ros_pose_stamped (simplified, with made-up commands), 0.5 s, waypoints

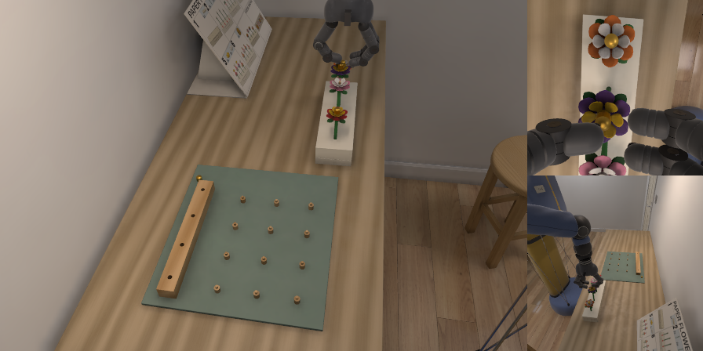R 660 -417 191, -2 0 -100, -98 -22 2, 17, tips 0 -20 158, 15 19 160, -15 18 160. Base. Camera 427 575 817, 31 -63 -71, -92 -39 -6
pose: {position: {x: 0.6603, y: -0.4174, z: 0.1908}, orientation: {x: 0.781, y: -0.625, z: -0.007, w: 0.005}}
gripper: {position: 0.0168}
thumb: {thumb_x: 0.0000, thumb_y: -0.0205, thumb_z: 0.1584}
index: {index_x: 0.0152, index_y: 0.0190, index_z: 0.1602}
middle: {middle_x: -0.0152, middle_y: 0.0185, middle_z: 0.1601}
base: {forward: 0.0000, left: 0.0000, turn_left: 0.000}

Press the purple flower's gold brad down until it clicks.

pose: {position: {x: 0.6494, y: -0.4253, z: 0.1830}, orientation: {x: 0.781, y: -0.625, z: -0.002, w: 0.002}}
thumb: {thumb_x: 0.0000, thumb_y: -0.0203, thumb_z: 0.1584}
index: {index_x: 0.0152, index_y: 0.0195, index_z: 0.1603}
middle: {middle_x: -0.0152, middle_y: 0.0181, middle_z: 0.1598}
